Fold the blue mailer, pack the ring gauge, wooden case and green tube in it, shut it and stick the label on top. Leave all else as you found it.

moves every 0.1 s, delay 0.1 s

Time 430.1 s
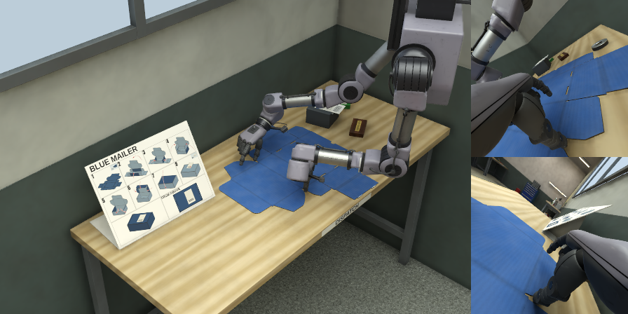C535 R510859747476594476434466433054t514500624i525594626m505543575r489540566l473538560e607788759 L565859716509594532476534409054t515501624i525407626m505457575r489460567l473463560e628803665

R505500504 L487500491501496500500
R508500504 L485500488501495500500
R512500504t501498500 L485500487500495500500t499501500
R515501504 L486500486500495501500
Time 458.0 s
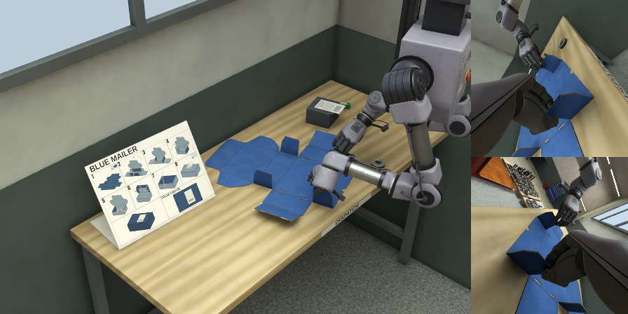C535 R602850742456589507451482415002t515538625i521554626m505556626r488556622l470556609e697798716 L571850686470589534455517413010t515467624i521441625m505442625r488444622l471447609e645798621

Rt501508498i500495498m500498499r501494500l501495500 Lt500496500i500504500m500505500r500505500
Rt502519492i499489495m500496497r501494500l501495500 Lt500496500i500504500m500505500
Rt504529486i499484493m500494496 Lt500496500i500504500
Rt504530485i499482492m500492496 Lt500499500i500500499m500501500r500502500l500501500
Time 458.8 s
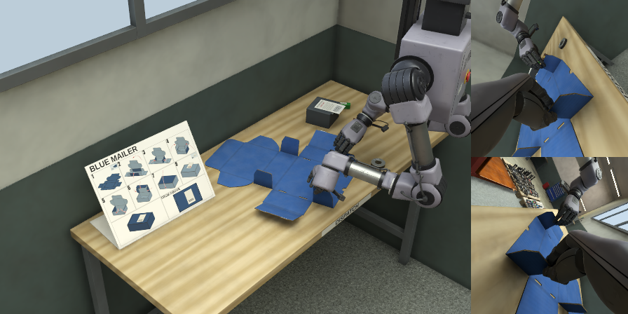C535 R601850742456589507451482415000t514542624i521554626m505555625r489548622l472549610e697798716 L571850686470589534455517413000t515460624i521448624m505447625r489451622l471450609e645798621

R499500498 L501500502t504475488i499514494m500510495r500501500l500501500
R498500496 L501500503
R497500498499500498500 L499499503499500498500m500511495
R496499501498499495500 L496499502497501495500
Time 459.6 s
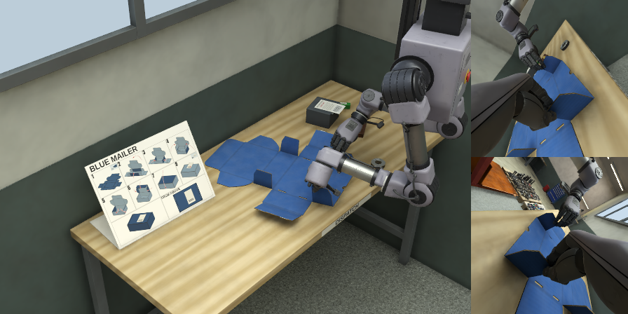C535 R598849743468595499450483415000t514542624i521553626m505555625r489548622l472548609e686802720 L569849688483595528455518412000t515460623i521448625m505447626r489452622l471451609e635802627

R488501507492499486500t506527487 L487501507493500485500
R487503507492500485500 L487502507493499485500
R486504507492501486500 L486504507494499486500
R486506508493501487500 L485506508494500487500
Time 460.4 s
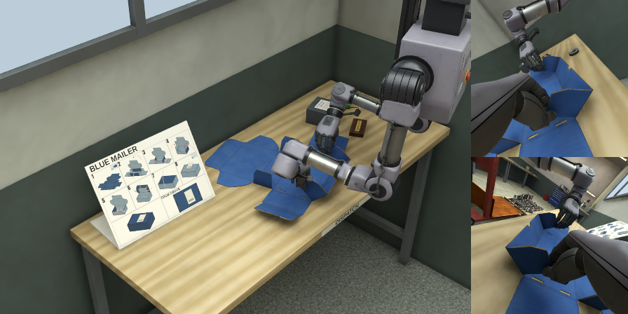C535 R588852748499598480446483418000t515542624i521554626m505556626r489548622l472548609e664804734 L559852694516598512461518410000t515459623i521447625m505446626r489452622l471451609e612804637

R490522505 L489521506
R494520503 L493519504500500501500
R497514501 L497514502
R500508500 L500508501
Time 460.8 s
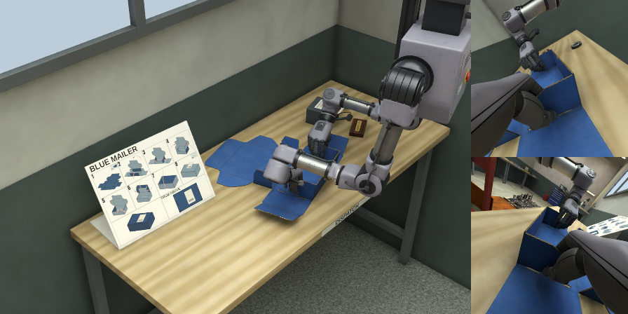C535 R583860751500598479445482418000t515542624i521554626m505556626r489548622l472548609e657803737 L553861697517598512461517410000t515459623i521447625m505446626r489452622l471451609e605803641

hold
hold
Rt505525488i498481491m500489494 Lt503479491m500512494
Rt502513495i499491496m500495497 L501502500t502489496i499507497m500506497
R501501499t500500499i500501500m500501500 L501501500t501500500i500499500m500500499
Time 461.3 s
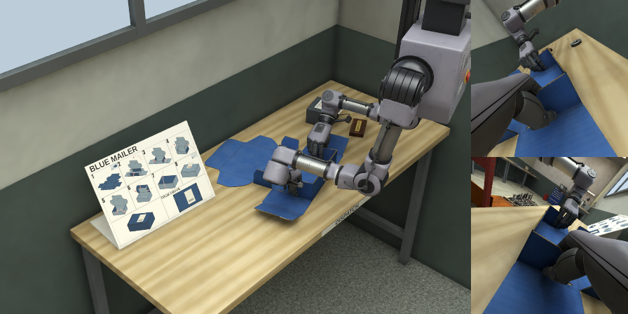C535 R582861751499598480445483418000t515542624i521554626m505556626r489548622l472548609e657803737 L553861697516598512461517410000t515459623i521447625m505446627r489452622l471451609e605803641

R501500498t500499500r500501500l500501500 L502500501t500501500m500499500r500499500l500499500
R500498498 L502498501
R500496498t500499500i500501500m500501500r500502500l500502500 L502496501t500501500i500499500m500499500r500498500l500498500
R500494498r500503500l499502500 L501494501r500497500l499498500
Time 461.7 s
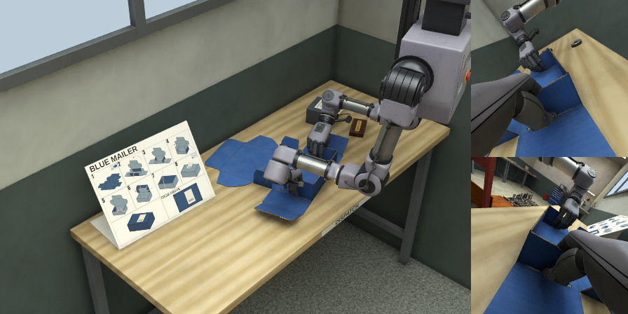C535 R582860750499598480445482418002t514540624i521555626m505558626r489549622l471549609e658803737 L554860698516598512461517410001t515462624i521446625m505444627r489451622l471450609e606803641

R500489499t500495500i501506500m500505500r499506500l499506500 L500489501t500505500i501495500m500494500r499494500l499495500
R498484502t501491500i501509500m500507499r499513501l498510501 L498484501t500509500i501491500m500490499r499488500l497487501
R489484509500499500500t501489500i501511500m500509499r499515501l497512500 L487484505500501500500t500512501i501488501m500490499r499485501
R479486517500498500500t500489500i501509499m500510499r499510500l497514500 L475486510500502500500t500510501i501490501m500491499r499490500l497487500
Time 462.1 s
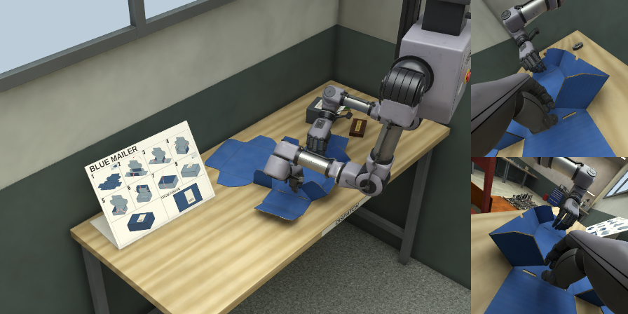C535 R582855750499598480445483418014t515534624i522562626m505563626r488558622l470557610e658803736 L553855698516598512461517410014t515468624i522439625m505437626r488442621l469441609e607803641

R473486520t500492500m500506500r499508499l498509499 L469486513r499491500l498492500
R475488518m500502500r500505499l499507500 L472488511
R477492514m500499500 L475492510
R475495515 L473495511l500499500
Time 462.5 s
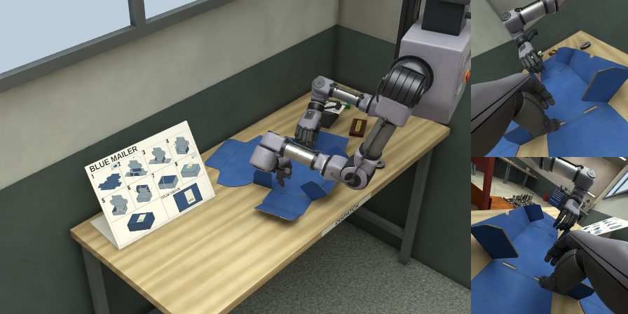C535 R570850759500598480447482417030t515525624i522569625m505570625r487569622l467570610e646799745 L540850704516598511459517410030t515475625i522431626m505430626r487431622l467430610e593799647

R469497518 L467497515
R468500518 L467500515
R479501511 L479501510
L492501503
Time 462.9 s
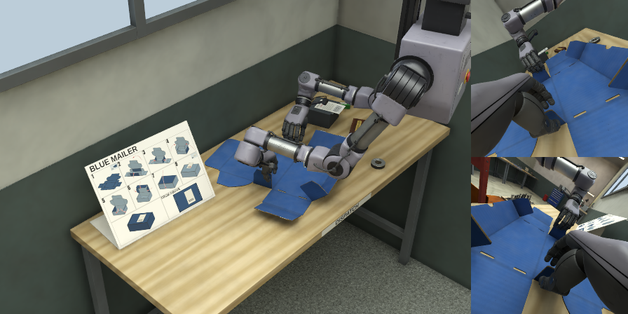C535 R558849766499598480447482417030t515524624i522569625m505569625r487569622l467570610e633793752 L527849710516598512459517410030t515476625i522431626m505430626r487430622l467430610e580793654

hold
L502501499
hold
hold
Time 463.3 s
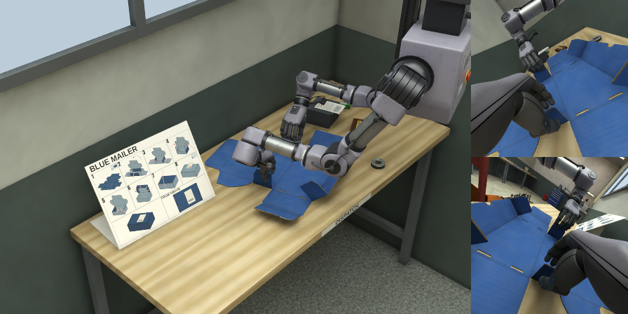C535 R559849766499598480447482417030t515524624i522569625m505569625r487569622l467570610e633793752 L528849710516598512459517410030t515476625i522431626m505430626r487430622l467430610e580793654

Rt500501500i500499500m500498500r500498500l500498500 Lt500497500i500504500m500502500r500502500l500502500
Rt500505500i500495500m500495500r500495500l501495500 Lt500494500i499507500m500506500r500505500l501505500
Rl501495500 Lt500494500i499507500
Ri500495500m500495500r500495500l501494500 Lt500494500i499507500m500506500r500505500l501505500
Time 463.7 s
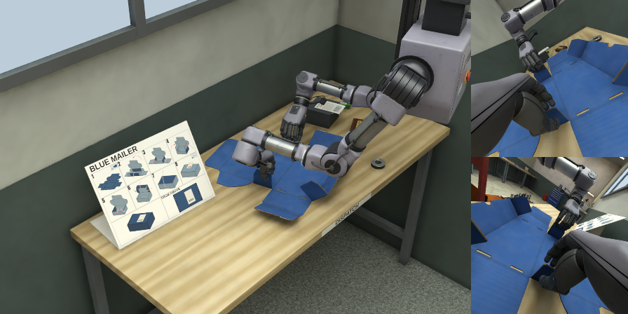C535 R559849766499598480447482417023t515528624i522566625m505565625r488565622l468566610e633793752 L528849710516598512459517410020t515471625i522437626m505435626r488434622l468434610e580793654

Rt500503500i500495500m500495500r500495500l501494500 Lt500495500i499507500m500506500r500505500l501506500
Rt500503500i500495500m500495500r500495500l501494500 Lt500495500i499507500m500506500r500505500l501506500
Rt500503500i500495500m500495500r500495500l501494500 Lt500495499i499508499m500506499r500505500l501506500
Rt500504500i500495500m500495500r500495500l501494500 Lt500495500i499506499m500506500r500505500l501506500
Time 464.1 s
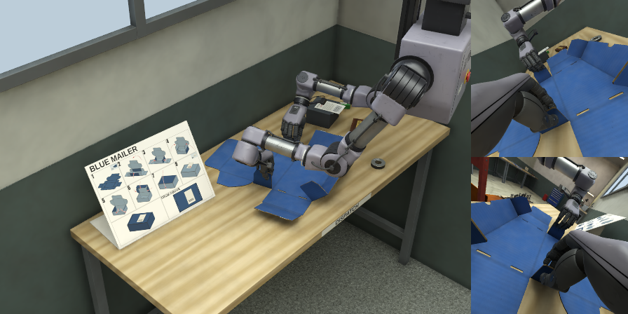C535 R559849766499598480447482417013t515531624i522560625m505559625r488559622l469559610e633793752 L528849710516598512459517410006t515465625i521445626m505442625r488440622l469441610e580793654

Rt500504500i500495500m500495500r500495500l501493500 Lt500495500m500505500r500505500l501506500
Rt500504500i499495500m500495500r500495500 Lt499500500i500501500m500505500r500506500l501505500
Rt500504500i499494500m500495500r500495500 Lt500494498i500504499m500501499r501507500l501504499
Rt500504499i500497499m500499499r500495500l500497499 Lt502483493i499510496m500503498r501507500
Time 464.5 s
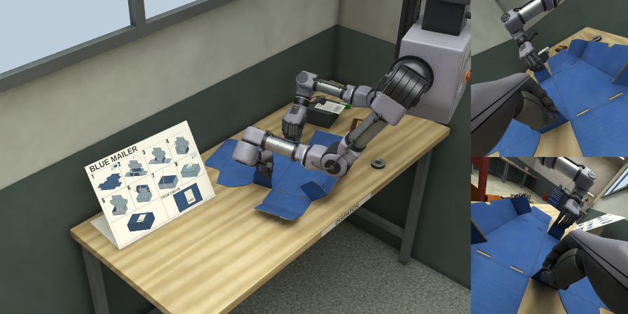C535 R559849766499598480447482417005t515535624i521555626m505554625r489554622l471553610e633793752 L528849709516598512459517410001t515464625i521448626m505447626r489446622l470446610e580793654

Rt501515495i499493497m500498498 Lt504472487i499514493m500505496r500504498
Rt503525489i499490494m500496497r500496498l500497499 Lt504470486i499514493r500506497
Rt503528487i499489494m500495497r500495498 Li499515493m500506497r501507497l500502500
R498500499i499489495m500494498r500494497l500496499 L501500503r500506497l500502499
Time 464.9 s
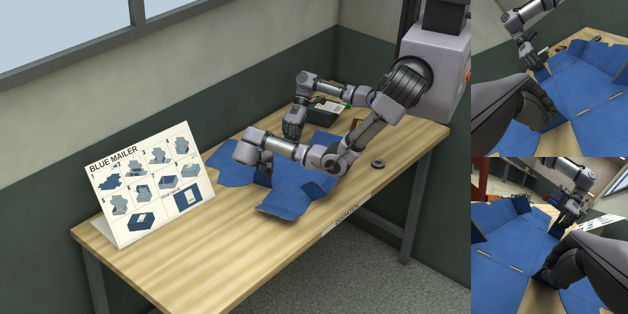C535 R559849766499598480447483417000t515537624i521550624m505552624r489552622l471553610e633793752 L528849709516598512459517411000t515462624i521450625m505448624r489448622l470446609e580793654

R497500497500500500500 L502500504l500503499
R499500497501500502500t504526488 L503501502501499502500l500503499
R502501497503500505500 L504501499502499505500m500505498l499502499
R507501496505501508500r500495498 L507500497504500509500
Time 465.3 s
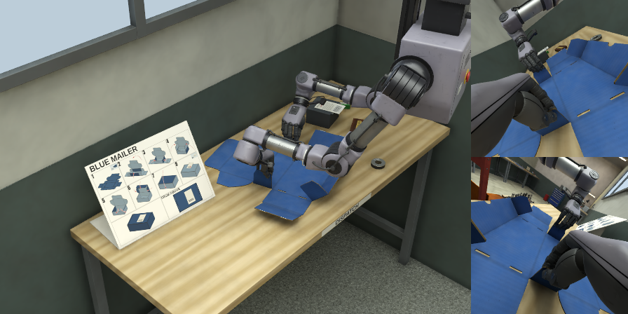C535 R558849765497598481448483416000t515538623i521550624m505551624r489552622l471553610e633793751 L529849710514598512458517411000t515462624i521450625m505448624r489448622l470446609e581794654

R510501495506501511500 L510500496506500512500
R512501493507501513500 L512501495507500513500t505472487m500505497l499501500
R512502493507501514500 L512502494507500514500l499501500
R513503492507501515500 L513503494508499515500l499501500
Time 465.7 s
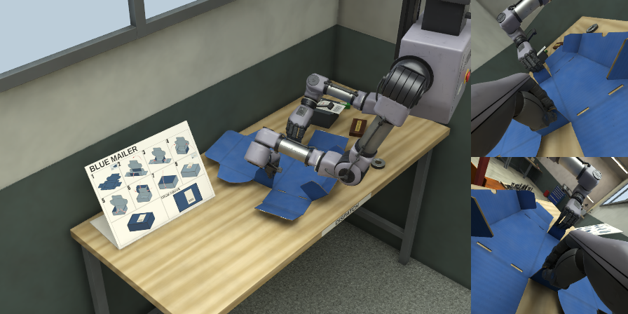C535 R562849763478597493451483414000t515538623i521550624m505551624r489552622l471553610e646800743 L532849709494597522454517413000t515461624i521450625m505448624r489448622l470445609e594800648

R513504493508501515500 L514504494508499515500l499502499
R515505492507501514500 L515505493507499514500l499502499
R516506491505500510500 L516506492505500510500l499501500
R518510490501500503500m500494496r500494497l500496499 L519510491502500503500l498500500
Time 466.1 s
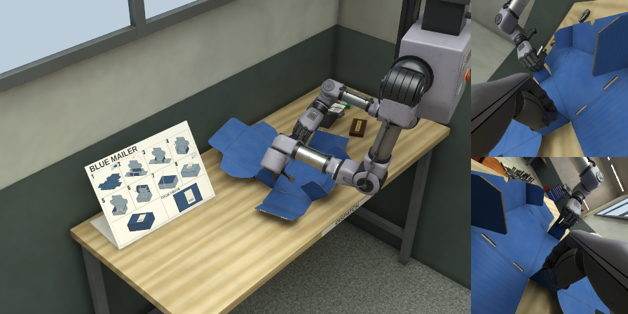C535 R565849761461592503454483413000t514538623i521550624m505551624r489552622l471552610e657803738 L535849707476592531452517414000t514461624i521450625m505448624r489447622l470446609e605803643

R520514489497500496500 L521514490499501496500t506472487l498500500
R518517490495498492500 L519517491496502492500r500505498l498502500
R514517492495497490500t507527488m500495498r500496498l500495498 L515518492495503490500l498502500
R509516496495497489500 L510517495494504489500t508472487l498502499
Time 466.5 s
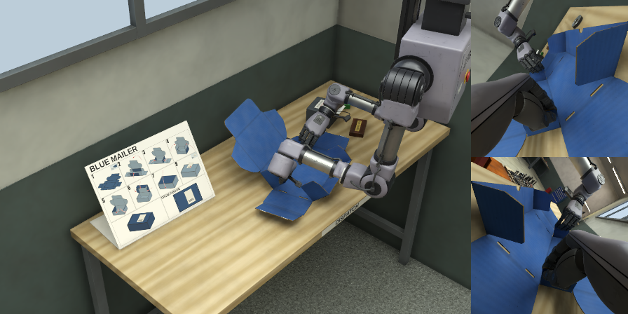C535 R571853757464593500456483412000t512538623i521549624m505551623r489552622l471554610e662803735 L542853704480593530450517415000t513461624i521449625m505448624r489447622l470444609e610803640

R506515497494497488500 L507515496494504489500l498503499
R504514499494496488500 L505514497494504489500l498502500
R503513500494496488500 L504514498493505488500t507473488i499517492l498500500
R502512500495497490500t507525489i499487494m500494497l500496499 L503513498494504490500t507474488i499518492r500506497l498501500
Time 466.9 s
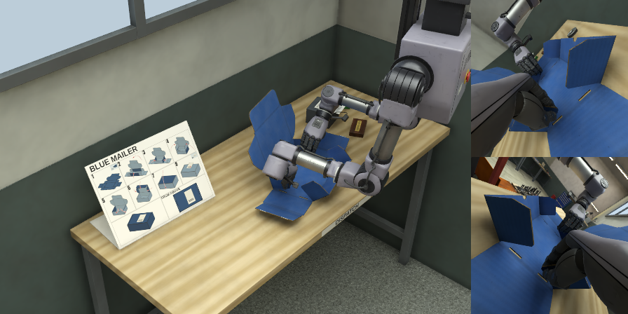C535 R574858755479597491460483410000t514539623i521551625m505552624r489552621l471553609e657803737 L545858702495597523447517417000t515460623i521448626m505447624r489447622l470445609e606803642

R502511501496498492500 L502512499495503492500
R502510501t505523489i499485492m500493496r500497499l500497499 L502511499i498520490m500507497
R501508502 L501509499t505475488r500504498
R501506501 L501507499
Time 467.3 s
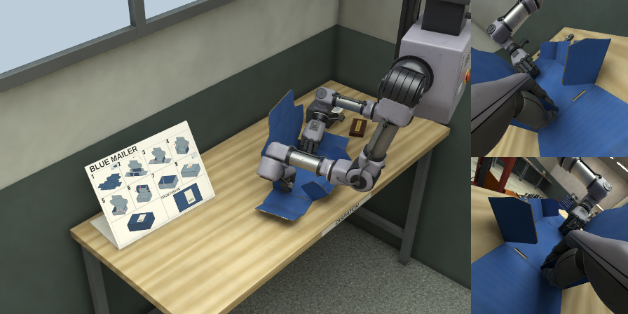C535 R575861755487598487461482409000t516540623i521552625m505552624r489552621l471552609e651802740 L546861702504598518445517418000t516459623i521447626m505447624r489448621l470446609e600802645

hold
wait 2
L501502500t502487495i499511496m500503499r500502499
Rt504522490i499483492l500498499 L501502501t500501500i500501500m500501500r500501500
L501501501i500499500m500499500r500499500l500499500
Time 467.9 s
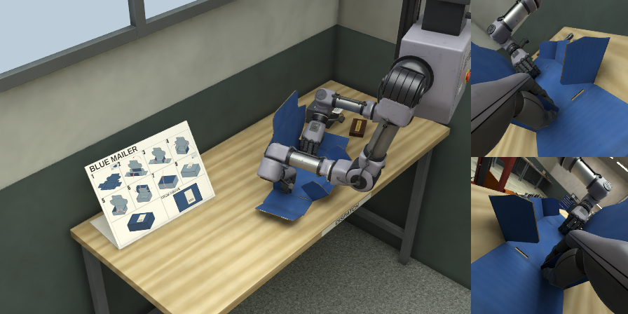C535 R575862755487598486461482410000t516540623i521552625m505552624r489552621l471552609e651802740 L546862702504598518445517418000t516460623i521446626m505447625r489448621l470446609e600802645

L501499501
L501496502t500500499i500499500m500499500r500498500l500498500
L501493502m500499500l500498500
L500488501t500504500i501493500m500495500r500495500l499495500
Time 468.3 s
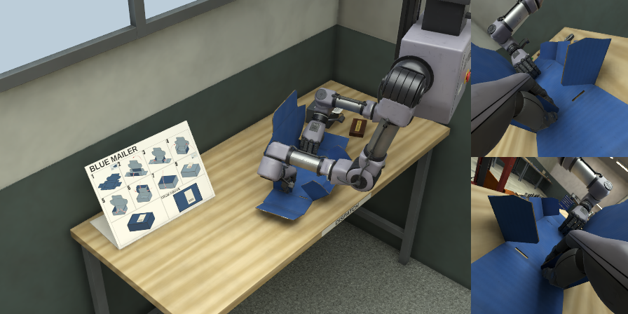C535 R575862755487598486461482410000t516540623i521552625m505552624r489552621l471552609e651802740 L546861702505598518446517418001t516462623i521445626m505446625r489446621l470444609e600802646

R501503502t503521491l500499500 L501483500t500510501i501487500m500491500r499492500l499494500
L504474498t499513501i501489499m500488500r499489500l499493500
L509468495501499501500t499511501i501492499m500490501r499488501l498492500
L511467492502497499500t499505500l498492500
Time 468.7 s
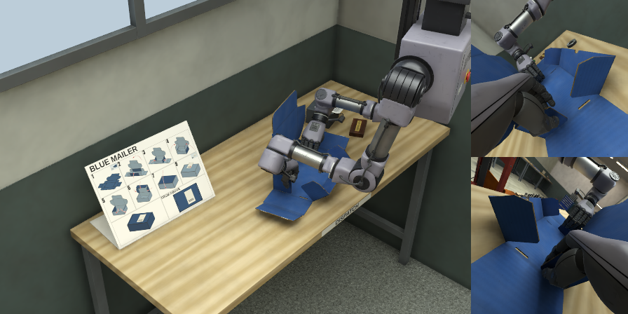C535 R575862755487598486461482410000t516540623i521552625m505552624r489552622l471553609e651801740 L548851702504598518446517418023t515472624i522433626m505435625r488437621l469437609e602802645

Rl500497499 L512471490503495496500t500502500
L511476487504491493500m500499500r500499500
L511481485505490491500
L507489490503493494500
